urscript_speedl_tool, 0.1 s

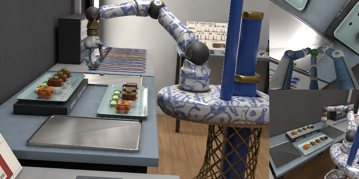R -196 353 1785, 1 100 0, -100 1 -1, 19, tips 0 -17 145, 17 9 146, -15 7 146. Base. Camera 450, 1 26 97, 100 -5 0

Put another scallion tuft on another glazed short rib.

speedl(in_tool([0.211, -0.148, -0.001, 0.00, 0.00, 0.00]), a=5)
rq_move(247)
set_thumb([0.000, 0.000, 0.000])
set_index([0.000, 0.000, 0.000])
set_middle([0.000, 0.000, 0.000])
set_base([0.000, 0.000, 0.00])
